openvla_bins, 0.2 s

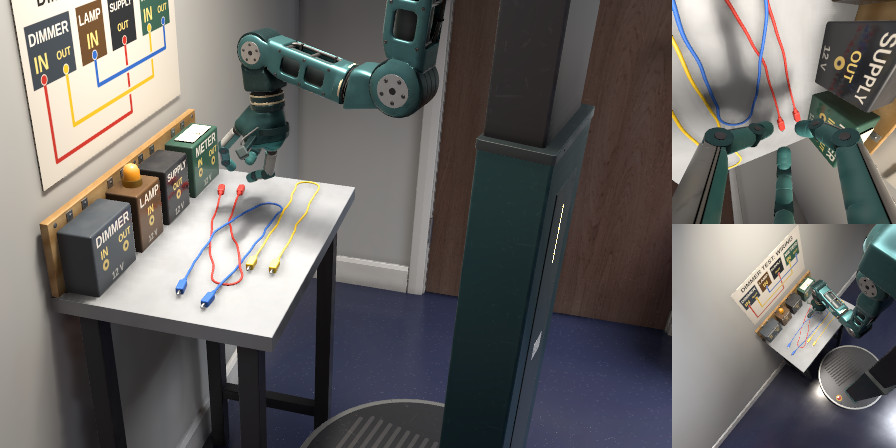R -172 -109 1425, -37 57 73, -57 -76 31, 30, tips 0 -23 152, 21 12 152, -21 12 152. Base. Camera 672, 3 -88 -47

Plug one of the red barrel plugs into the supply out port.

128 128 128 128 128 128 53 128 128 128 128 128 128 128 128 128 146 128 125
